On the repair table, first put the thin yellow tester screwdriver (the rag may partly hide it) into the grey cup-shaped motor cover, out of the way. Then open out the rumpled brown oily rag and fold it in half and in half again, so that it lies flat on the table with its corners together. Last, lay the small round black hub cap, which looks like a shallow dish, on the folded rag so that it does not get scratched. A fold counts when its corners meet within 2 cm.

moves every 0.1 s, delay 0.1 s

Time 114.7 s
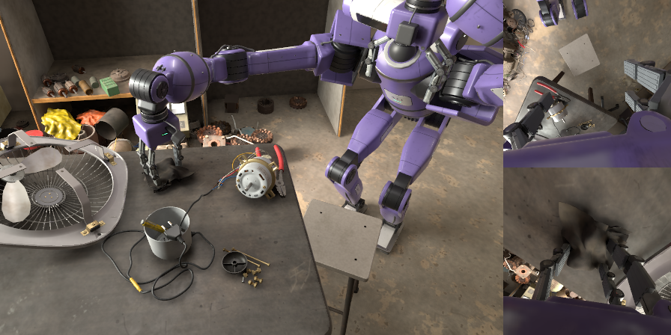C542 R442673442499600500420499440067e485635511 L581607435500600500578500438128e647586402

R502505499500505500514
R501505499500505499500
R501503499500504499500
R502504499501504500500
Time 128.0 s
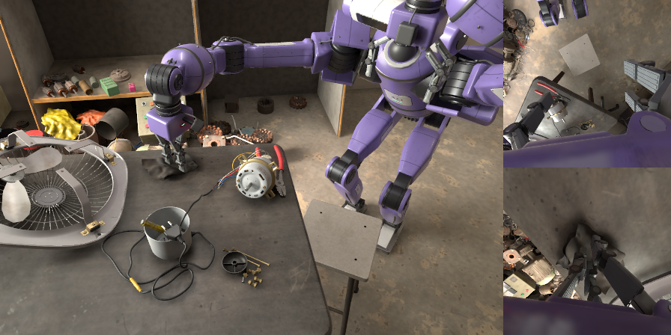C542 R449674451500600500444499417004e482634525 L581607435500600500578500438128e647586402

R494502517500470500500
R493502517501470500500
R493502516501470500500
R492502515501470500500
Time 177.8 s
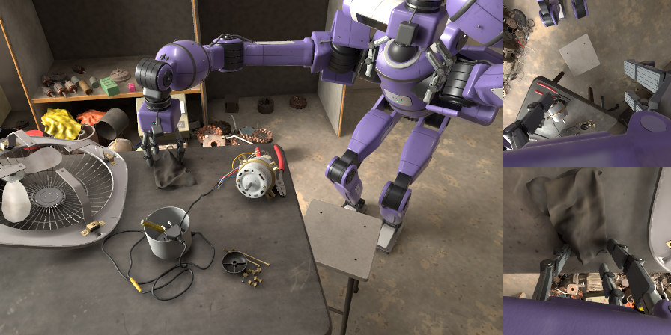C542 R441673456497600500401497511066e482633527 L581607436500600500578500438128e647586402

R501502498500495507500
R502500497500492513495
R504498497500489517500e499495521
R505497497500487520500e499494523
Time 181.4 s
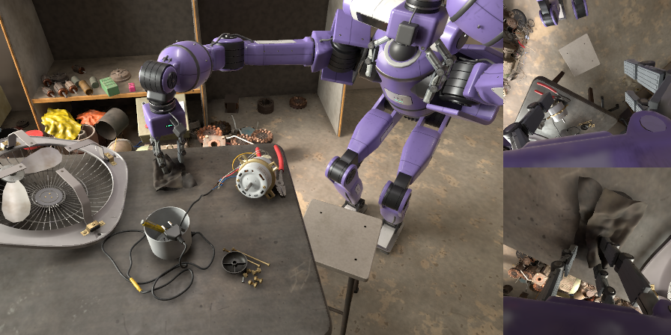C542 R444673452498600499410498457044e482632525 L581607435500600500578500438128e647586402

R496504499500501500508
R496504499
R496504499
hold
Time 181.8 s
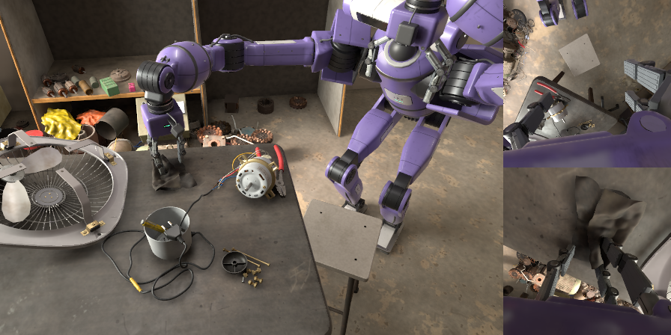C542 R444673451499600499409498458052e483632524 L581607435500600500578500438128e647586402

R497504499
hold
hold
hold
R497502500
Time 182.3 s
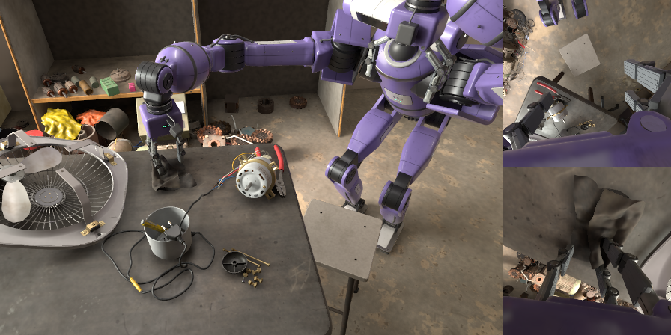C542 R443673451499600499409499458053e483632523 L581607436500600500578500438128e647586402

R498498500
R498492500500499501500
R499485500500498501511
R502483500500494500500
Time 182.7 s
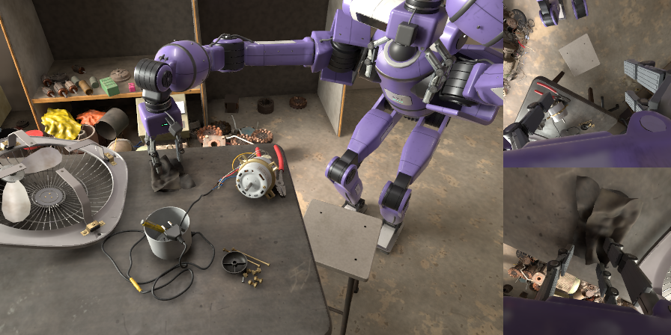C542 R442671451499600499410498457053e483631523 L581607435500600500578500438128e647586402

R505484499501488500500e501490498
R507488498501481500500
R509491497500475500500
R511492496500471500500
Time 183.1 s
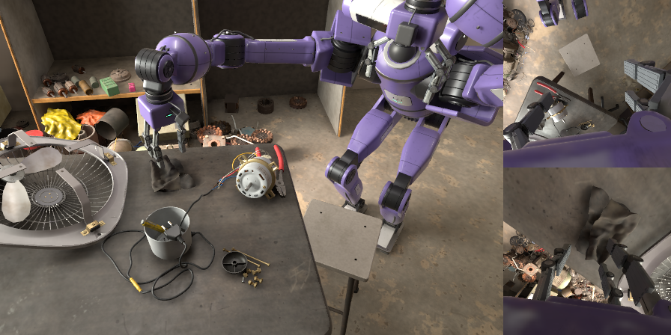C542 R445665450499600499421499438064e483628522 L581607435500600500578500438128e647586402

R512493496501469500500
R512495496501468499500
R512496496500468499500
R511495497500471500500e500496501
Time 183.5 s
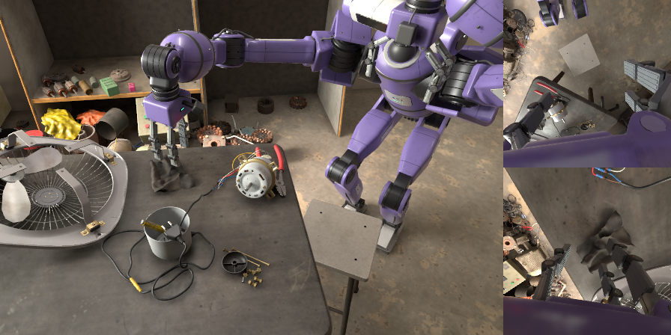C542 R450662448500600500458499409064e483627522 L581607435500600500578500438128e647586402

R509495498501476500500e501495501
R506497498500483500500
R504499498500489499500
hold
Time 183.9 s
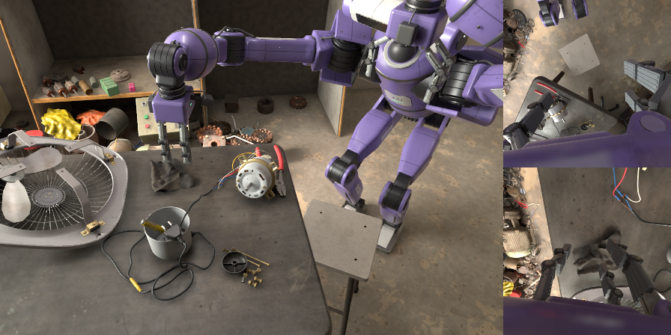C542 R454660447499600499490499401064e483626522 L581607435500600500578500438128e647586402

R501499500500499500500
R500500500
hold
hold
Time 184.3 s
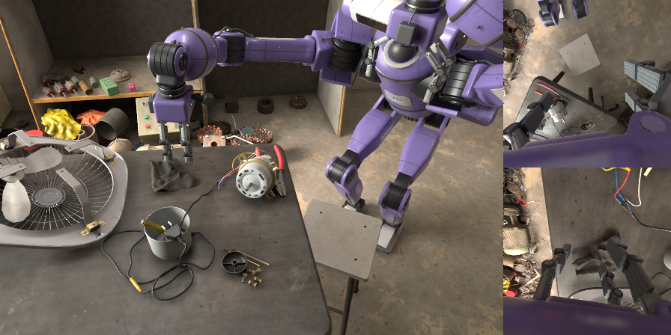C542 R454660447500600500492500400064e483626522 L581607435500600500578500438128e647586402

hold
R500500498500504500496
R500501495500510500500
R500501490500517500500
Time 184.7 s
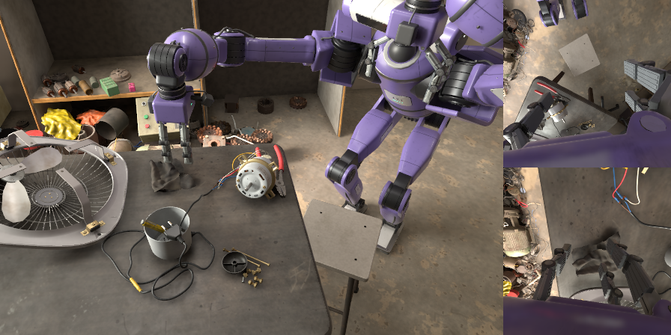C542 R454660447500600500488500401064e483626521 L581607435500600500578500438128e647586402

R499502485500524500500
R500503482500530500500
R500504480500533500500
R500503480500534500500
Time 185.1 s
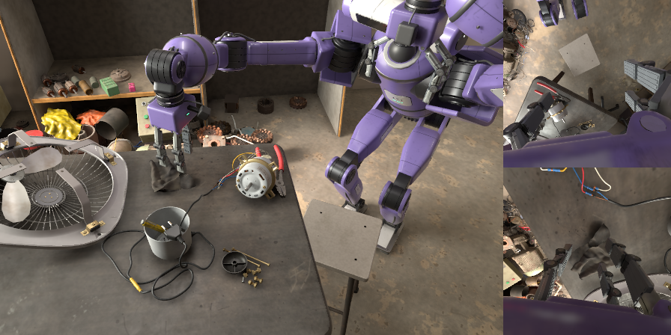C542 R454661440500600500451500413060e485627515 L581607435500600500578500438128e647586402

R500503480500534501500e507498480
R500504480500533501500e507496479
R500505481500531500500
R500508485499525501500
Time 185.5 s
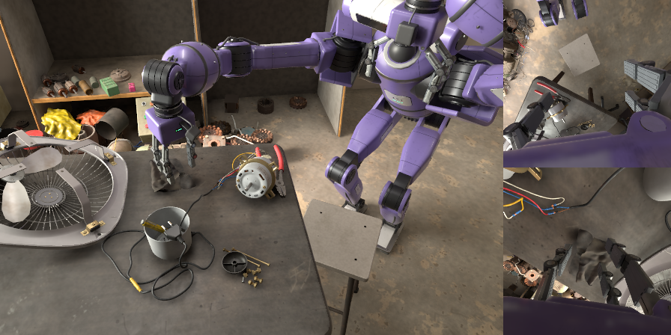C542 R454663431500600501415500448060e488626505 L581607435500600500578500438128e647586402

R499510490499518501500
R499514495500510501500
R500517497500504501500
R501518499
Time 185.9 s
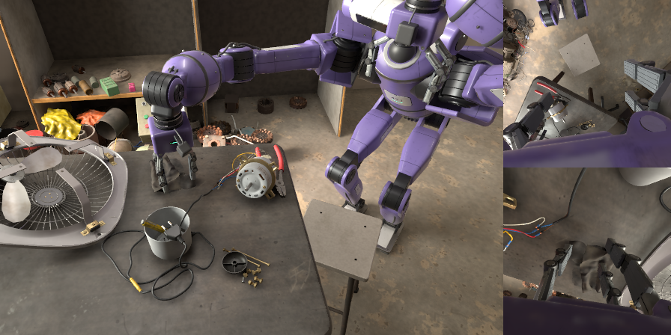C542 R454668427499600500405499469060e490628500 L581607435500600500578500438128e646586402

R500515500
R500510500
R500507500499500500494
R501504500
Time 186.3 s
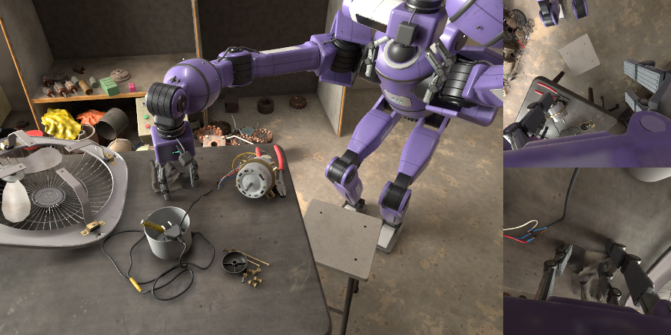C542 R454673427499600500405499469060e489632502 L581607435500600500578500438128e646586402

R501504501500500500493
R501504500500500500504
R501504501500500500490
R501504501
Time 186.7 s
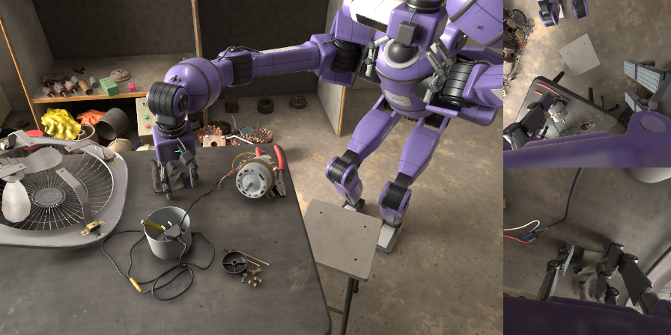C542 R454673428499600499405498469053e488632502 L581607435500600500578500438128e646586402

R502504501
hold
R502504501500500500490
R502504501500500500493
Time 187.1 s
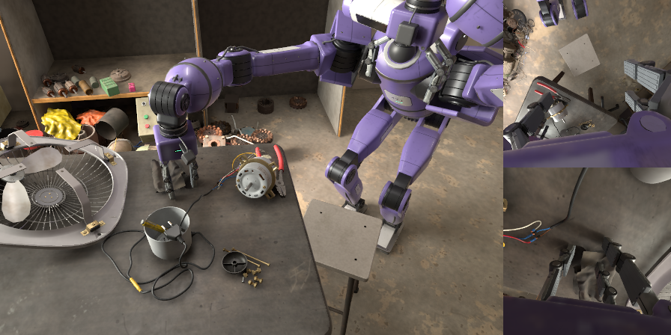C542 R455673428498600499405498469047e488632503 L581607435500600500578500438128e646586402

hold
R501504500
R501504501500500500493
R502504501
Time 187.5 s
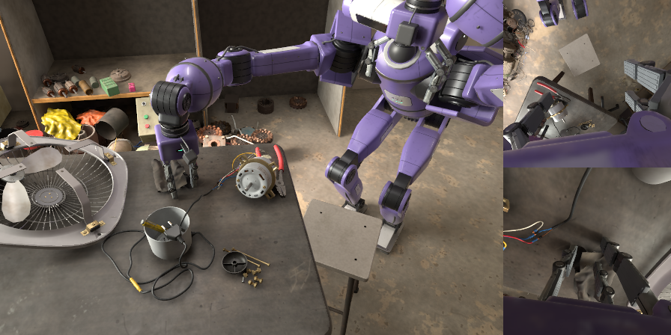C542 R456673428498600499405498469039e488632504 L581607435500600500578500438128e646586402

hold
R501504500
R502504501500500500494
R503504501
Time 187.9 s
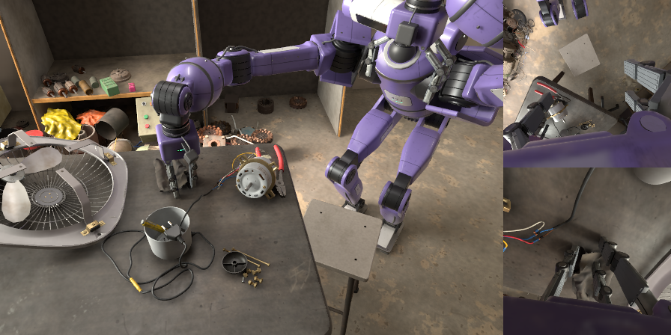C542 R456673428498600499405498469033e488632505 L581607435500600500578500438128e646586402

hold
R502504500
R502504501
R501504501500500500500
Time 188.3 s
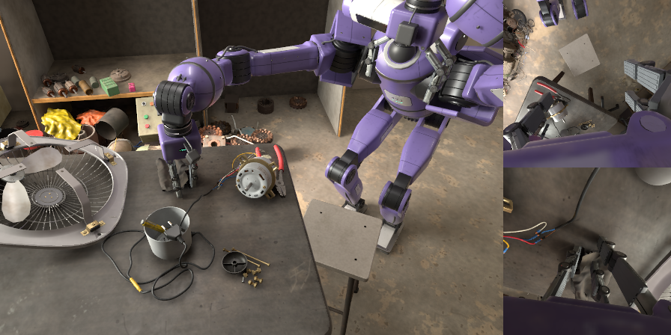C542 R457673428497600499405497469028e487633505 L581607435500600500578500438128e646586402

hold
hold
R500500500
R500496500
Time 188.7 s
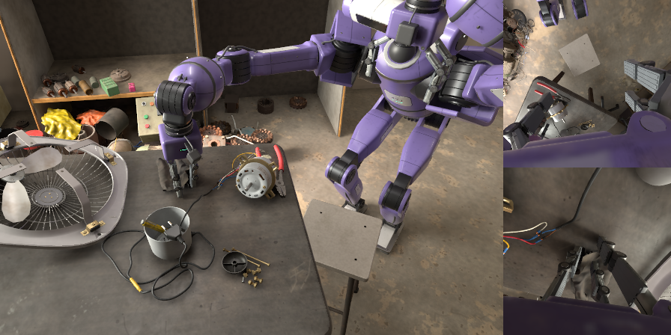C542 R457673429497600499405497469028e487633506 L581607435500600500578500438128e646586402

R500488500
R500480501500500500497
R496478506500500500496e501487501
R491480512e499487506
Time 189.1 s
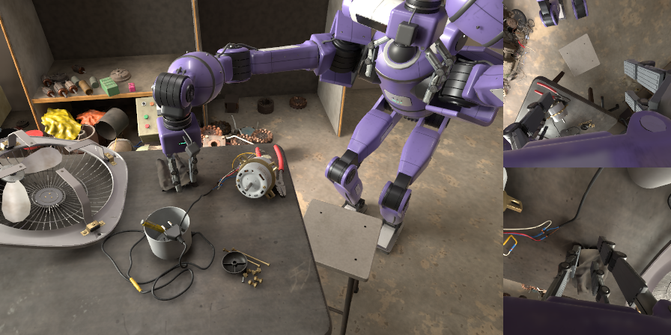C542 R457667429497600499405497469029e488631505 L581607435500600500578500438128e646586402

R484485521500500499500e496490511
R479490527501499499503
R476493530501499499500
R478494529
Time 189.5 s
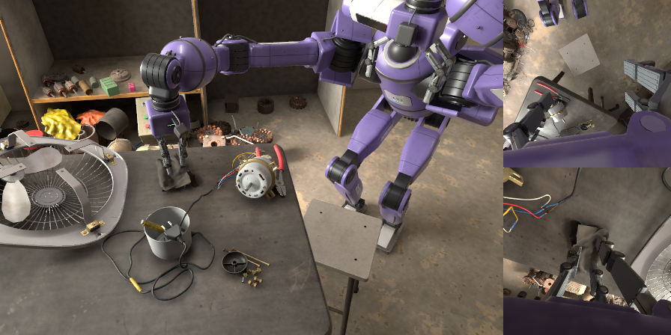C542 R450661438499600500405498468025e486626510 L581607435500600500578500438128e647586402

R484496522500500499500
R490498514
R496500506501499500500
hold
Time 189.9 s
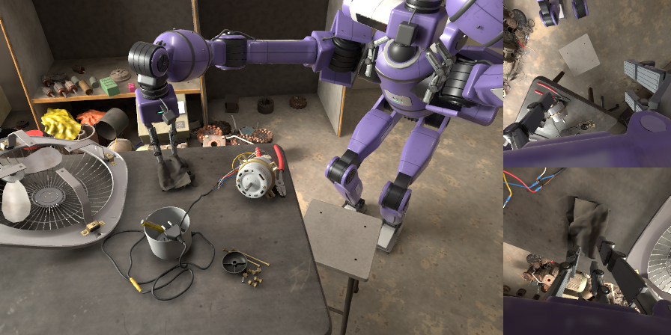C542 R443660447500600500405500468027e485626515 L581607435500600500578500438128e647586402

hold
hold
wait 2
R499502500500497500480
R498505500500493500500
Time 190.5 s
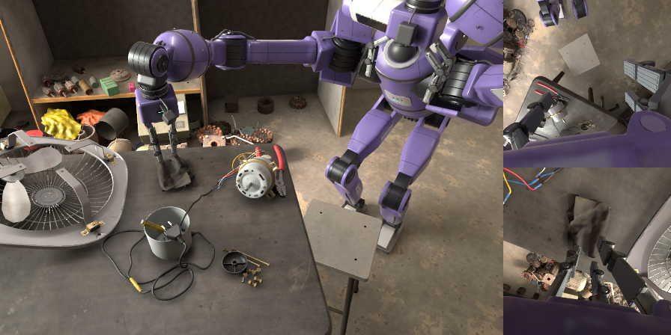C542 R443660447500600500406500467027e485626515 L581607435500600500578500438128e646586402

R496509500500489500500
R496513499500486499500
R496516499500485499500
R496517499501487499500
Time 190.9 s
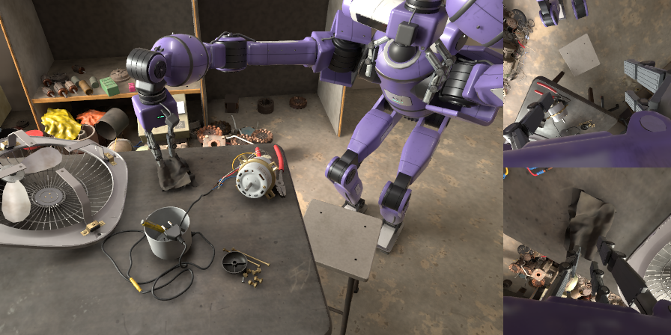C542 R442664447501600500413501451027e485627515 L581607435500600500578500438128e647586402

R497516500501492499500
R499516500501496498500
R500514500501498498500
R500512500501500498500
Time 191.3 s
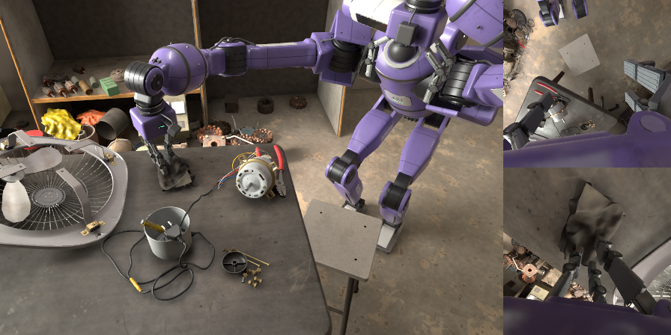C542 R441671447503600502419503441011e485630514 L581607435500600500578500438128e647586402

R500508500501500499500
R500505500501500500510
R500504500501500500500
R501503501501500499500
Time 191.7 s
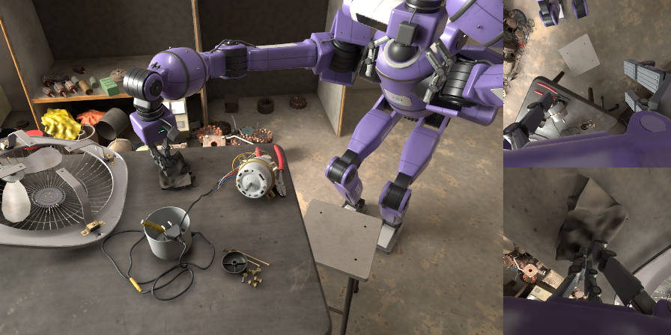C542 R441674447504600503419505441004e485631512 L581607435500600500578500438128e647586402

R502503502e499498501
R502504501501500499513e500498502
R502504502
R502504501500500500500
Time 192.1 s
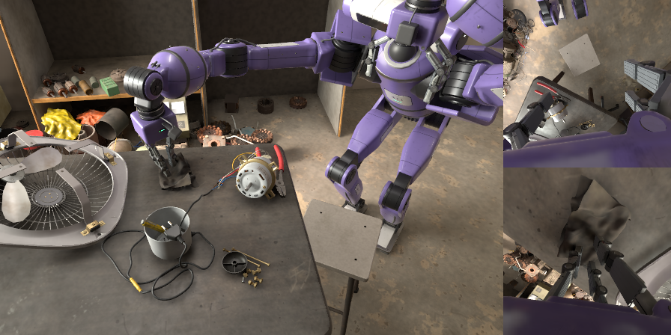C542 R442673447505600504419506441024e485630513 L581607436500600500578500438128e647586402

R502504502
R503504502500500501509
R503504502
R502504501
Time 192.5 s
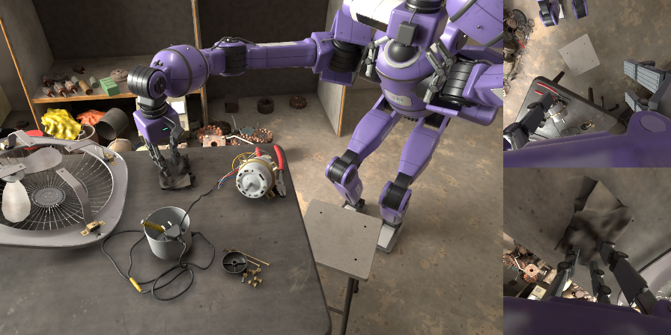C542 R443673448503600503419504441033e484631516 L581607435500600500578500438128e647586402

R502504502500500500500
R503504502500500500510
R503504502
R502504501
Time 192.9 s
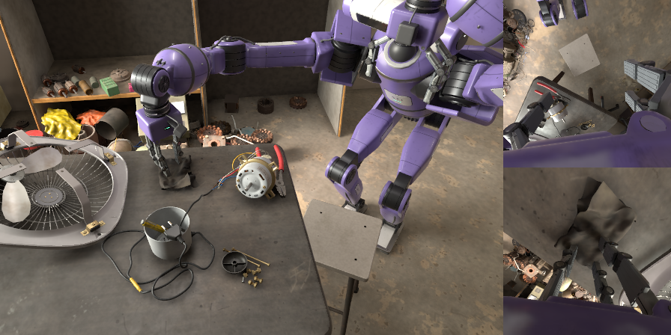C542 R444673449503600502419503441043e484631518 L581607436500600500578500438128e647586402

R502504502
R503504502500500500509
R503505502
R502504502
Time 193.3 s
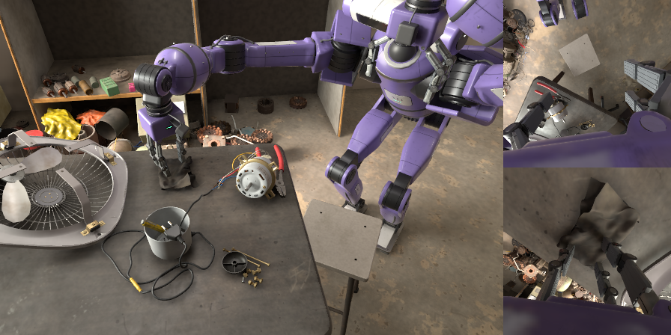C542 R445673450502600501419502441052e483631520 L581607436500600500578500438128e647586402

R502504502
R502504502
hold
hold
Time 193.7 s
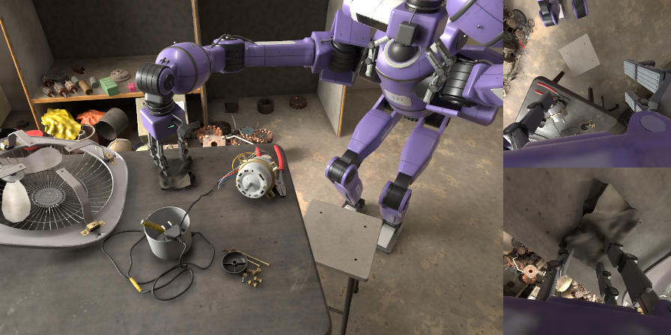C542 R446673450502600501419502441053e483631522 L581607435500600500578500438128e647586402

R501501500
R501496500501501499500
R500488499
R499480496500503500490
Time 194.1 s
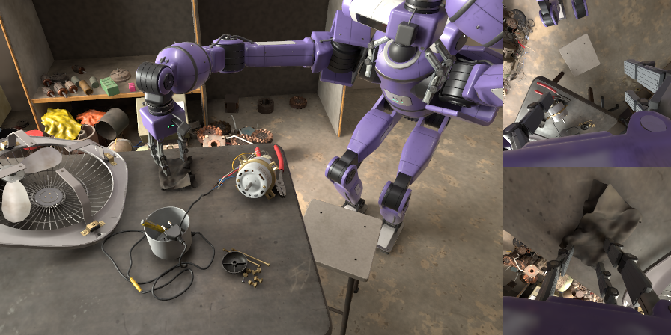C542 R446672450502600502419503442053e483631521 L581607435500600500578500438128e647586402

R499479487500508501460
R497483478500513501460
R496490470499517502460
R496494469499519502500
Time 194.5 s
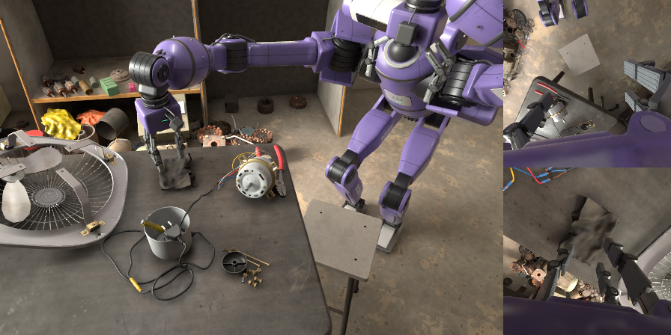C542 R445664443502600501411502454051e485627513 L581607435500600500578500438128e647586402

R497497475499515502464
R497498483500510502500
R498500492500505501500
R499500497
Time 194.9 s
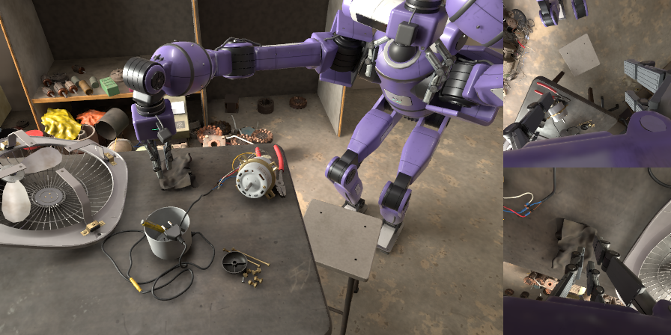C542 R444662434500600501404500472013e490625500 L581607435500600500578500438128e647586402

hold
hold
hold
hold
R505500499500502500520
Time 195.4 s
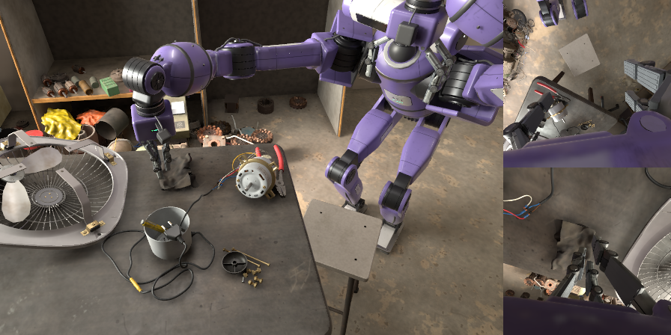C542 R443662434500600500404500473008e491624499 L581607435500600500578500438128e647586402

R511501498500504500500
R520501497500506500500
R528502496500509500500e493505515
R532503495500511500500
